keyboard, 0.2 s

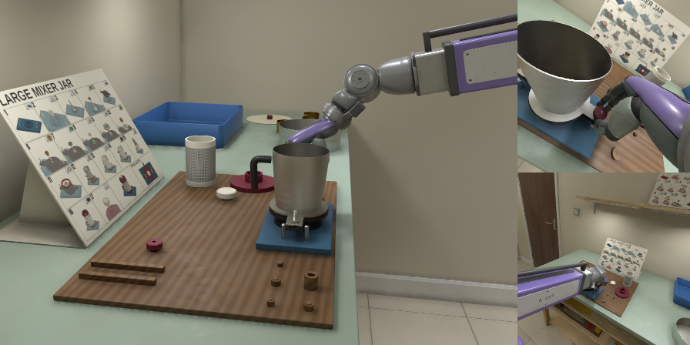R 97 330 1004, -1 98 -19, -99 1 11, 19, tips 12 30 121, 24 64 123, 6 63 123, -8 30 75, -17 31 66. Base. Camera 406, 1 30 95, 100 -2 0

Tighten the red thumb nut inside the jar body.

> e13 x15 thumb 2 3 -1 index 0 -2 -1 middle 0 -1 -1 ring 0 0 -1 little 0 -1 -3
